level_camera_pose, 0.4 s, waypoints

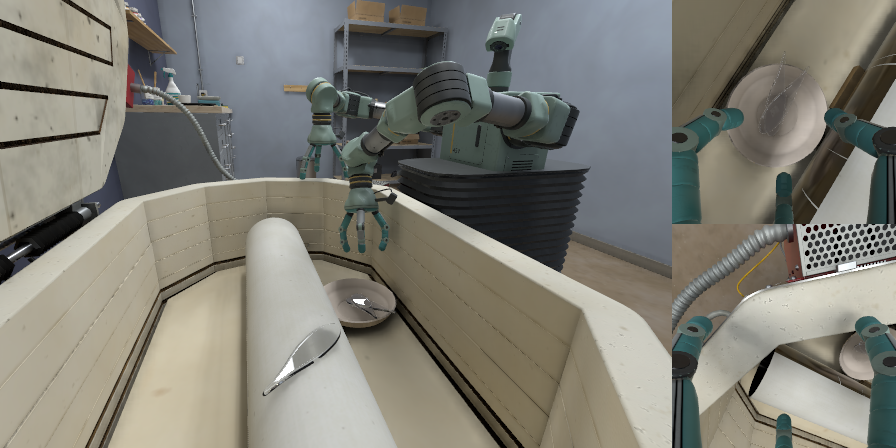R -44 180 1036, 0 100 0, 26 0 -96, 142, tips 0 -82 147, 71 41 147, -71 41 147. L 74 320 750, 5 93 -37, -17 -36 -92, 88, tips 0 52 146, 45 -26 146, -45 -26 147. Camera 555, 0 33 94, 100 -1 0
R489545509500600500526500404142t500500500i500500500m500500500 L519580437505593463483464408088t500500500i500500500m500500500

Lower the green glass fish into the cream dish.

L516575429501594465476466409062t500486493i487507493m512507493
